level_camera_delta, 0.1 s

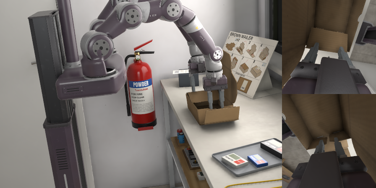R 261 595 1634, 2 100 0, 100 -2 0, 36. L 230 584 1852, 3 96 -28, -99 0 -11, 67. Base. Camera 676, -3 30 95, 100 10 0

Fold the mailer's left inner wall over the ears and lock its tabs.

R499510499500500502501 L501509496500501500499 B500500500
